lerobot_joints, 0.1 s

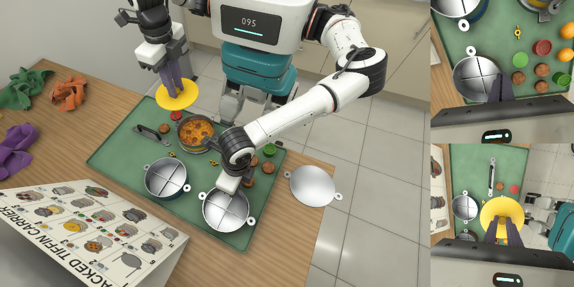R joints 126 22 -101 83 -58 98 -30, 453 -92 240, 0 -1 -100, -100 0 0, 22. L joints 106 20 -116 64 -67 79 -52, 581 162 45, 0 0 -100, -100 0 0, 3. Torso joints 304. Base. Camera 782 253 679, -42 -30 -85, -47 88 -7
{"right_j1.pos": 126.0, "right_j2.pos": 21.9, "right_j3.pos": -100.9, "right_j4.pos": 83.0, "right_j5.pos": -57.5, "right_j6.pos": 97.7, "right_j7.pos": -30.0, "right_grip.pos": 18, "left_j1.pos": 106.3, "left_j2.pos": 20.0, "left_j3.pos": -116.3, "left_j4.pos": 64.1, "left_j5.pos": -67.0, "left_j6.pos": 79.2, "left_j7.pos": -51.6, "left_grip.pos": 3, "t1.pos": 304.3, "forward.pos": 0.0, "left.pos": 0.0, "turn_left.pos": 0.0}

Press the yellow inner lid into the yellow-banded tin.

{"right_j1.pos": 123.0, "right_j2.pos": 18.6, "right_j3.pos": -101.3, "right_j4.pos": 83.7, "right_j5.pos": -59.1, "right_j6.pos": 93.4, "right_j7.pos": -27.0, "right_grip.pos": 11, "left_j1.pos": 106.3, "left_j2.pos": 20.0, "left_j3.pos": -116.3, "left_j4.pos": 64.1, "left_j5.pos": -67.0, "left_j6.pos": 79.2, "left_j7.pos": -51.6, "left_grip.pos": 0, "t1.pos": 304.3, "forward.pos": 0.0, "left.pos": 0.0, "turn_left.pos": 0.0}
